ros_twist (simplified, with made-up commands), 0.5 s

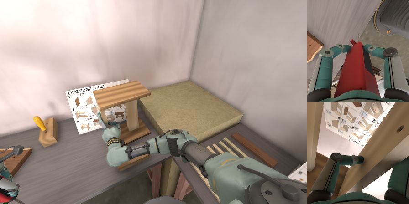R 684 -51 1030, 100 -8 -1, 8 100 2, 89, tips 0 8 129, 63 38 145, -64 39 144. L 458 308 1080, 0 0 -100, -51 -86 1, 39, tips 0 25 145, 21 -16 146, -30 -10 146. Base. Head -27 36. Camera 107 -38 1548, 72 -37 -59, -46 -89 0

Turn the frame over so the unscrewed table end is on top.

right_twist: {linear: {x: 0.001, y: -0.032, z: 0.133}, angular: {x: 0.71, y: 0.06, z: -0.01}}
right_gripper: {position: 0.072}
right_thumb: {thumb_x: 0.000, thumb_y: 0.000, thumb_z: 0.000}
right_index: {index_x: -0.020, index_y: 0.013, index_z: 0.008}
right_middle: {middle_x: 0.015, middle_y: 0.006, middle_z: 0.013}
left_twist: {linear: {x: -0.001, y: -0.001, z: 0.001}, angular: {x: 0.00, y: 0.00, z: 0.00}}
left_gripper: {position: 0.025}
left_thumb: {thumb_x: 0.000, thumb_y: 0.000, thumb_z: 0.000}
left_index: {index_x: 0.000, index_y: 0.000, index_z: 0.000}
left_middle: {middle_x: 0.000, middle_y: 0.000, middle_z: 0.000}
cmd_vel: {linear: {x: 0.000, y: 0.000}, angular: {z: 0.000}}
head: {pan: 0.00, tilt: 0.00}
